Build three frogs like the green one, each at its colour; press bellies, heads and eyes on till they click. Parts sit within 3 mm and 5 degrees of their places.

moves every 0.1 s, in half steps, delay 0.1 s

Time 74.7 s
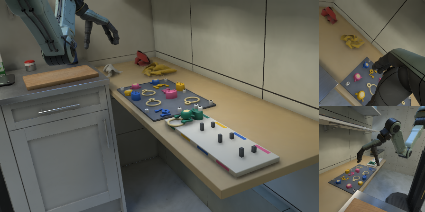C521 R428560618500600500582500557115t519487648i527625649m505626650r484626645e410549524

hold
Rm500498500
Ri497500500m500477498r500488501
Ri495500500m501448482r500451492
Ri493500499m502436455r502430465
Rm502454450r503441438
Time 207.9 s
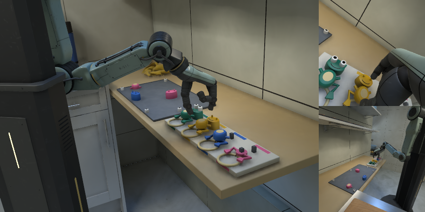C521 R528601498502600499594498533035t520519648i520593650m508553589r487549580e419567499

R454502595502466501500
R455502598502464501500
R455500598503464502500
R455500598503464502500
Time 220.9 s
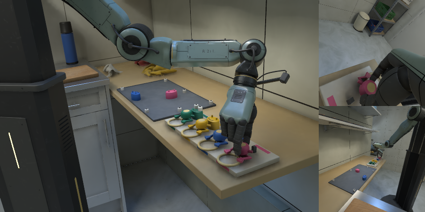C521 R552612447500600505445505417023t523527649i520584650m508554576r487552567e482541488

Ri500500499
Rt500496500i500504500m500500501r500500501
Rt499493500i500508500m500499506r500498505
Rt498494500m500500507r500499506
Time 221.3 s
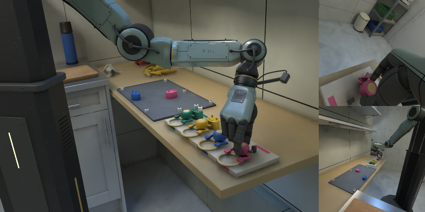C521 R553612447500600505445504417026t522525649i520586650m508554576r487552567e482541488

Rt498498500i500502500m500500507r500499506
R500494500m500500507r500499506
R499484502t499499500i500501500m500499506r500498505
R497466508498494499500t499495500i500505500r500498505
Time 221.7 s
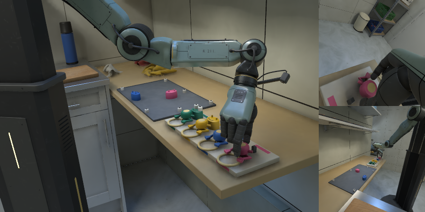C521 R553612447500600505445504417033t520520649i520592650m508553584r487550574e482541488

R495450514498486499500t499493500i500508500
R490456532500472500500i500506500
R485472548500456500500
R480486562499444502500
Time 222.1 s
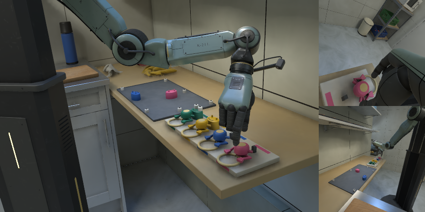C521 R552603451500600504455504411042t519515649i520599650m508552589r487548580e476546491

R478494573499436502500
R476500579500432500500
R475502580500430500500
R473502582500430500500
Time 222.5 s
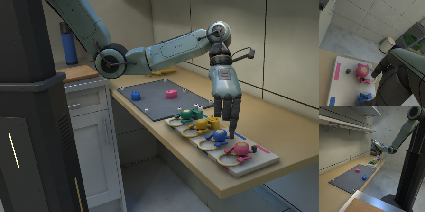C521 R547601466498600503501503400043t519514649i519599650m508552589r487548580e459557498

R474502585501432498500
R473502586501432498500
R470502587501432498500
R468500590501432498500
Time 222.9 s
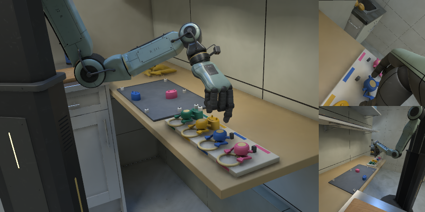C521 R541601485497600501552503414043t519514649i519599650m508552589r487548580e440564502

R466500592501430498500
R465502593503430500500
R464502595503432500500
R461502595503432500500
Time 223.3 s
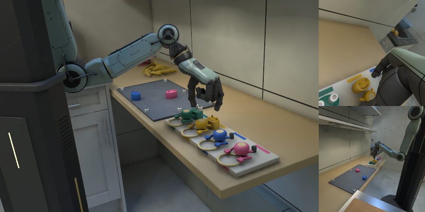C521 R534601502497600499585502447043t519514649i520599650m508552589r487548580e424566501

R457502597503430500500
R455500598503430500500
R452500598502432501500
R449502599503432502500
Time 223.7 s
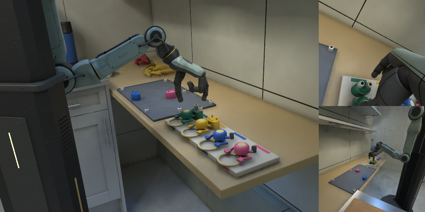C521 R524601526499600498600501504043t519514649i520599650m508552589r487548580e415567500

R446502596504430501500
R443500594504430501500
R438502593503432502500
R435502591503432502500
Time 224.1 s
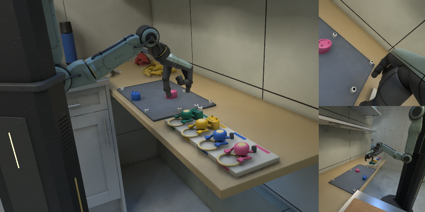C521 R512601547500600497584501554043t519514649i520599650m508552589r487548580e412567498

R433502587503430502500
R432502584503430502500
R432500582503430502500
R430500578502432504500
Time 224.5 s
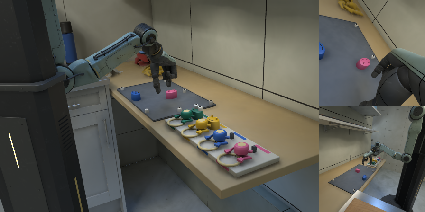C521 R499601564501600498551501586043t519514649i520599650m508552589r487548580e414567499

R429500572502432504500
R431500569502430504500
R431500566502430504500
R433502560502432504500
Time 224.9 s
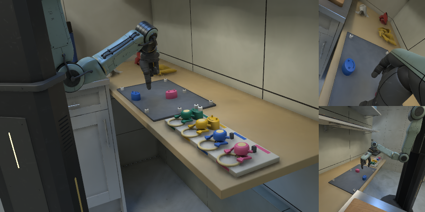C521 R483601581502600499500501600043t519514649i520599650m508552589r487548580e421567504

R436502555502436504500
R450512543500448503500
R465526529500462503500
R480530518500478503500
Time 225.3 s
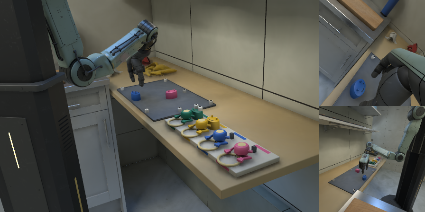C521 R468602594502600500448501586043t519514649i520599650m508552589r487548580e428565512

R493524507
R500514500
hold
hold
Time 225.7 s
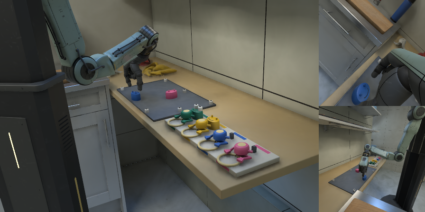C521 R465607597500600500440500580043t519514649i520599650m508552589r487548580e429565514

R499514502
R499526502
R498532499
R500534500
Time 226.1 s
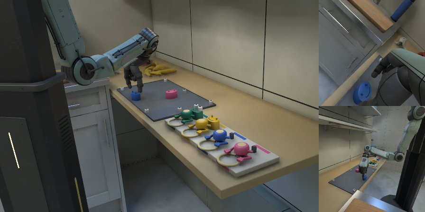C521 R465611597500600500440500580043t519514649i520599650m508552589r487548580e429565514

R500528500
R500518500t500503500i500498500
R498510499t500507500i500495500
R498506499
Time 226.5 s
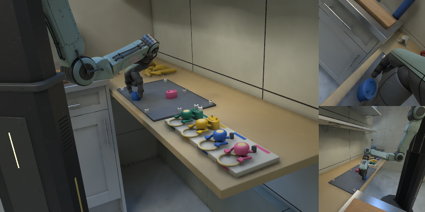C521 R465617597500600500440500580043t519514649i520599650m508552589r487548580e428565513

R500502500i500495500
Rt500499500i500495500
Ri500495500
Rt501504500
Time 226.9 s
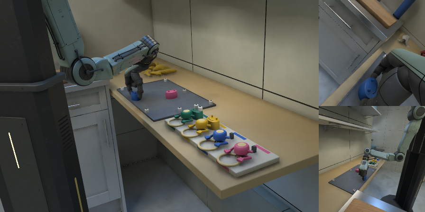C521 R465617597500600500440500580034t519519649i519593650m508552589r487548580e428565513

Rt502517498i502486498m500500498r500501497
Rt502528494i503475494m500500496r500500496
Rt502530493i504471493
R500492500t502531493i504469492m500500496r500500497
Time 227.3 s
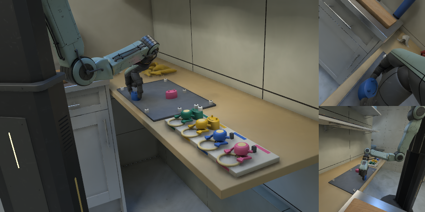C521 R465617597500600500440500580031t520521649i520591650m508553588r487549578e428565513

R502482497499502502500m500500496r500500497
R512462484499512502500m500500496r500500497
R523444467500524500500t502531492m500500496r500500497
R538436446500542500500m500500496r500501497
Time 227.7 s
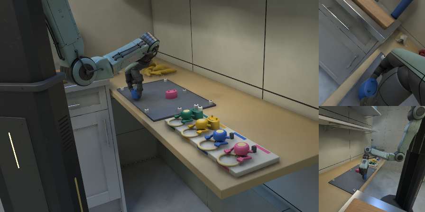C521 R466613595500600500444500583030t520522649i519590650m508553582r487548574e428565512

R550436427500556500500
R557454418500564500500t501531492i505469492m500501497r500501497
R561476415498568499500
R562492414498568499500
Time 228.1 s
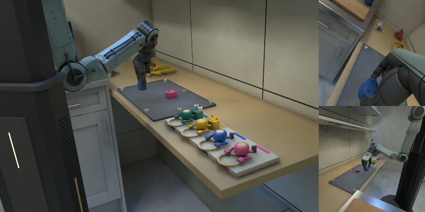C521 R477600580500600501480499598030t520522649i519590650m508553578r487550570e420567504

R563498415498568499500m500501499r500502498
R562500414498570499500
R562502414498570499500
R563502412496568499500
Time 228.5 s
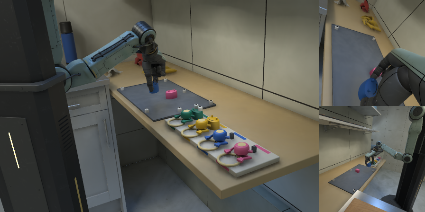C521 R489598564499600501526499597031t519522649i520590650m508554576r487551568e410567498

R563502412496568499500
R563502415497568498500
R563502415497568498500
R563500412497570498500
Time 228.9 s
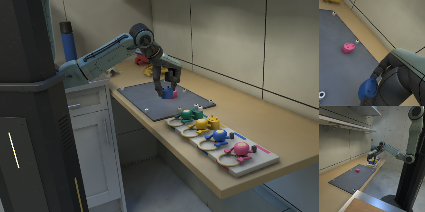C521 R504599542499600501576500565031t519522649i520590650m508554576r487552567e405566497

R563500412498570499500
R562500414498568499500
R564500413496568499500
R564502413496570499500
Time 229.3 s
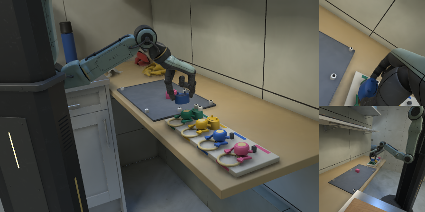C521 R518599523499600501598501518031t519522649i520590650m508554576r487552567e408567499

R563502415497570498500
R562500414496568499500
R563500412497568500500
R564500413497570500500
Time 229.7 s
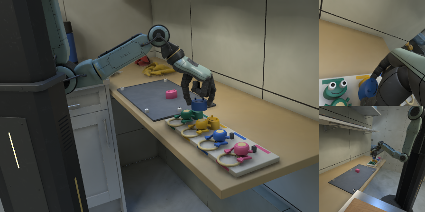C521 R531599504499600501594501466031t519522649i520590650m508554576r487552567e420567500

R563500415497568500500
R561504418497566500500
R556512425496562499500
R542528441496546499500
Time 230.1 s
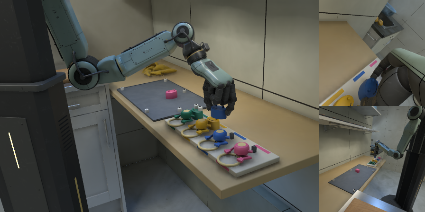C521 R543599487499600502569502428031t519522649i520590650m508554576r487552567e440564501

R527540463497530500500
R513536482
R506522495498504499500
R500512500
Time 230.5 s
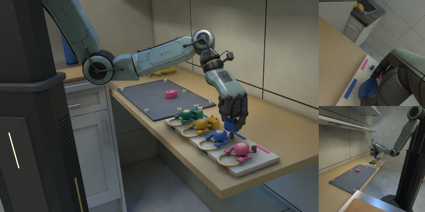C521 R552606476499600501544501410031t519522649i520590650m508555576r487552567e450561500

hold
hold
hold
R499504502
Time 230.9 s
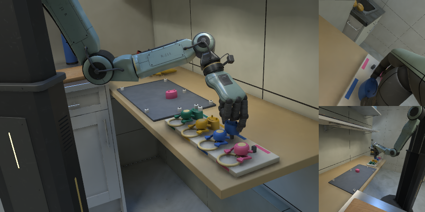C521 R552608476499600500543500410031t519522649i520590650m508555576r487552567e450561500

R497508500
R497508500
R500508500501500498500
R500516500
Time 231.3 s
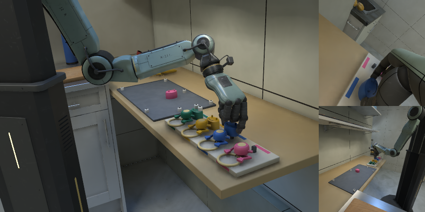C521 R552609476499600500544500410031t519522649i520590650m508555576r487552567e449561500

R500522500
R500516500
hold
hold
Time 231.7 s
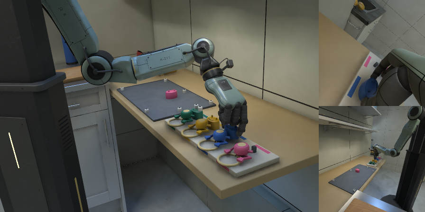C521 R552612476500600501544500410031t519522649i520590650m508555576r487552567e449561500

hold
R498512499t504536490i505464489
R498522499t505544486i507456485
R498528499t505546485i508455484
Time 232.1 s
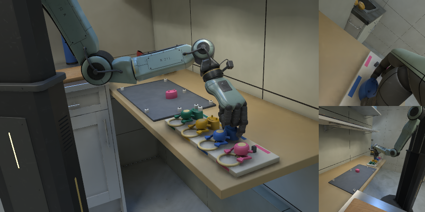C521 R552613476500600501544500410031t519522649i519590650m508555576r487552567e449561500

R497534500499500502500t505546484
R497542500i508456484
R498544499
R498540499
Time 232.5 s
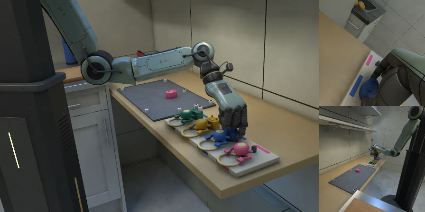C521 R552615476501600500544500410031t518522648i519589649m508555576r487552567e449561500

R497538500
R497524500
R497512500
R498508499
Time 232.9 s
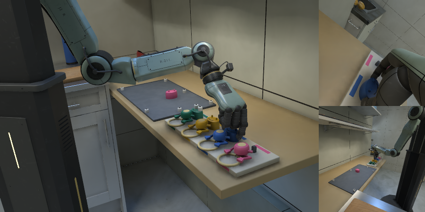C521 R552615476501600500543500410031t518522648i519589649m508555576r487552567e449561500

R497506500
hold
hold
R498502499
R500496500
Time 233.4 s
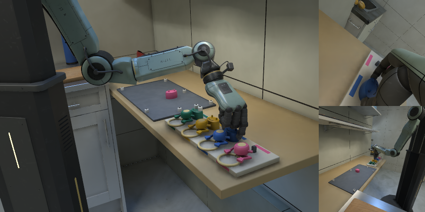C521 R552615476500600500544500410031t519522648i519589649m508555576r487552567e449561500

R500494500
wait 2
R500498500t502525495i504477495
R500500500t500499500i500499500
Ri500501500
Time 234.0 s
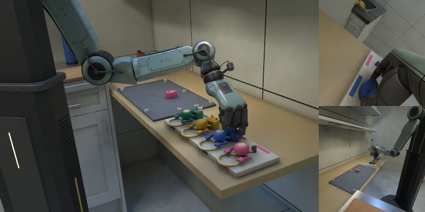C521 R552614476500600500544500410031t519522648i519589649m508555576r487552567e449561500

hold
Rt500501500i500500499
Rt500500499i500501500
Rt500496500i500504500m500500501r500500501
Rt500493500i500508501m500499506r500498506
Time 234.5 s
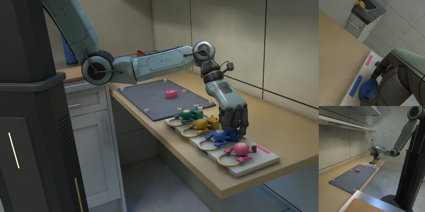C521 R552614476500600500544500410035t519519648i519592649m508555576r487552567e449561500

R500502500t501495500i501506500m500499507r500497508
R500500500t501499500i501502500m500500507r500497508
R500492500i500498500m500500507r500499506
R500482500t500499500i500501500m500499506r500500504
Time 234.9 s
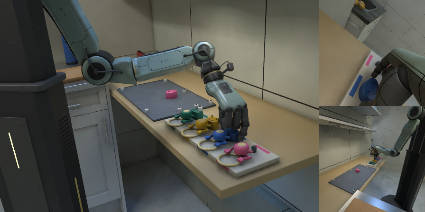C521 R552614476500600500544500410043t519513648i520598650m508554583r487549575e449561500

R499464502500498500500r500500503
R499450504500494500500t500499501m500499502
R501456516500482500500
R501472530500466500500
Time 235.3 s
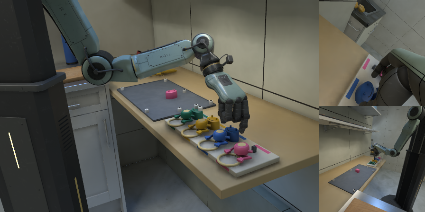C521 R552607476500600500546500411044t519513648i520599650m508552589r487548579e449561500

R503486544500450500500
R503496554500440500500
R501500560500434500500
R499500563502432501500
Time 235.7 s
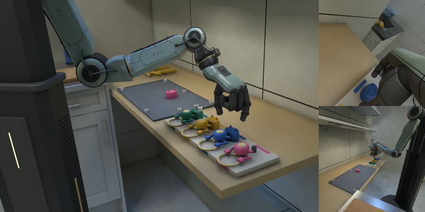C521 R553603485500600500574500432044t519513649i520599650m508552589r487548580e443563500

R499500563503432500500
R498502565503430500500
R494502567501430498500
R494500567501432498500
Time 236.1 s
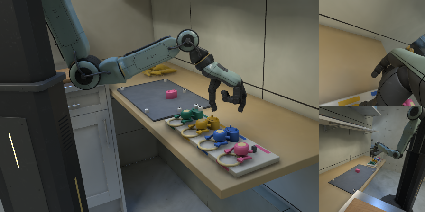C521 R552603500499600499598500479044t519513649i520599650m508552589r487548580e438564500

R491500567502432501500
R490500569502432501500
R489500571503432500500
R486500571504432501500
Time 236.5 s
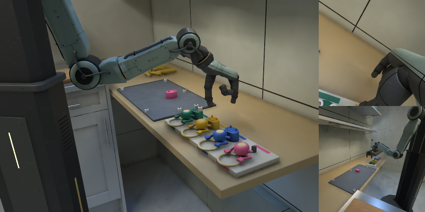C521 R551603513500600499597500525044t519513649i520599650m508552589r487548580e439564500

R482502570503432502500
R482500570502430501500
R479500571502430501500
R476500571502432501500
